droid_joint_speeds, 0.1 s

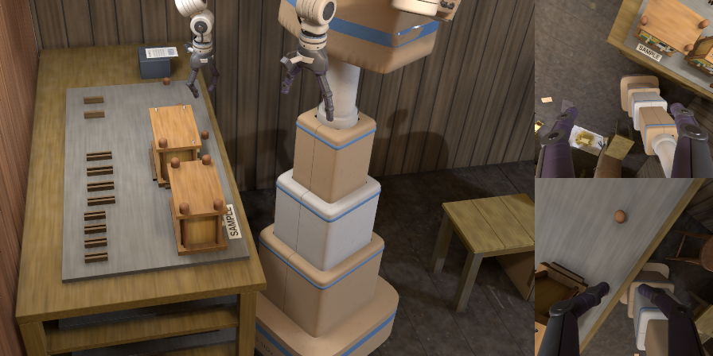R joints 64 65 -108 117 -56 -27 -46, 228 -379 138, 0 0 -100, -100 -2 0, 40, tips 0 -29 146, 0 28 146. L joints 115 26 -100 109 -84 21 -98, 360 195 418, 0 0 -100, 0 -100 0, 126, tips 0 75 146, 0 -74 147. Torso joints 746. Base. Camera 1336 1091 1205, -55 -57 -61, -74 67 4

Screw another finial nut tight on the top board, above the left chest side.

[-0.07, -0.71, -0.25, -0.57, 0.27, 0.00, -1.11, 0.68, 0.000, 0.000, 0.000, 0.000, 0.000, 0.000, 0.00, 0.00, 0.00, 0.00, 0.00, 0.00, 0.00, 0.00, 0.000, 0.000, 0.000, 0.000, 0.000, 0.000, -0.001, 0.000, 0.000, 0.00]
